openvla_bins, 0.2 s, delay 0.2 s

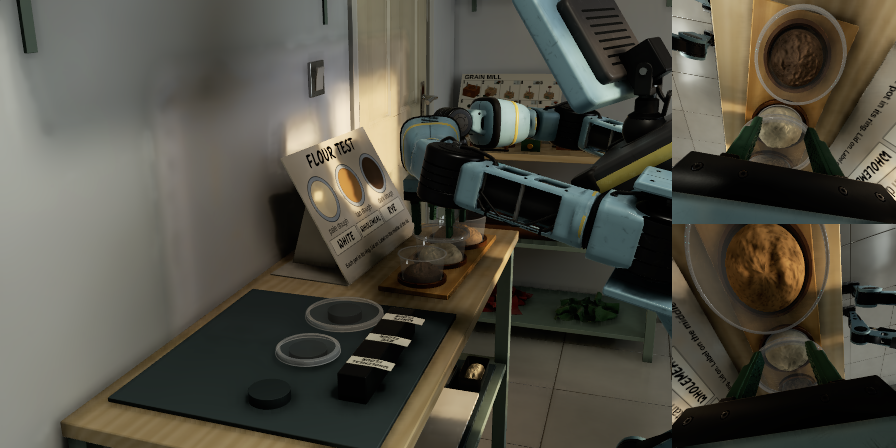R 253 -19 1680, -2 99 15, 91 8 -41, 58. L 209 13 1593, 9 91 40, -91 -10 41, 59. Base. Camera 1370, -3 -96 -28

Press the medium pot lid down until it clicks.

128 130 129 128 128 128 134 128 130 129 128 128 128 135 128 128 128
